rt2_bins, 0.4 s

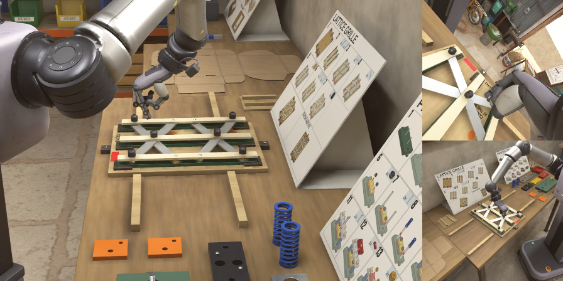R 477 -42 77, 0 0 -100, -50 87 0, 0, tips 18 37 68, 15 40 104, 5 36 62, -8 33 56. Base. Camera -737 -766 628, 83 39 -40, 43 -90 1

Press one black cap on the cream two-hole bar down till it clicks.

0 124 120 111 128 128 128 255 128 128 128 128 127 128 128 128 128 128 128 128 128 128 128
